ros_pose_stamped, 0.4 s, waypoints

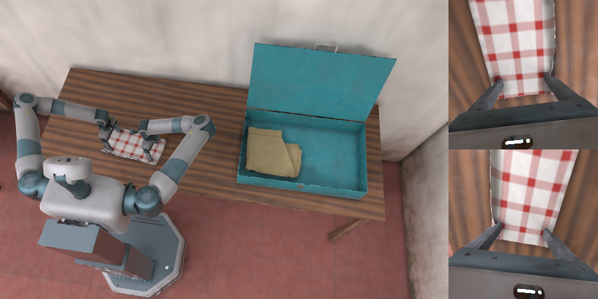R 497 -83 816, -1 0 -100, 99 -12 -1, 114. L 523 159 816, -1 0 -100, -99 11 1, 113. Base. Camera -274 -590 2601, 42 5 -91, 14 -99 1
right_pose: {position: {x: 0.4975, y: -0.0826, z: 0.8159}, orientation: {x: -0.748, y: -0.663, z: 0.004, w: 0.003}}
right_gripper: {position: 0.1136}
left_pose: {position: {x: 0.5233, y: 0.1595, z: 0.8159}, orientation: {x: 0.666, y: -0.746, z: -0.004, w: 0.006}}
left_gripper: {position: 0.1132}
base: {forward: 0.0000, left: 0.0000, turn_left: 0.000}

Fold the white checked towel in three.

right_pose: {position: {x: 0.4900, y: -0.0819, z: 0.8142}, orientation: {x: -0.748, y: -0.663, z: 0.009, w: 0.012}}
right_gripper: {position: 0.1212}
left_pose: {position: {x: 0.5170, y: 0.1604, z: 0.8151}, orientation: {x: 0.666, y: -0.746, z: -0.009, w: 0.009}}
left_gripper: {position: 0.1207}
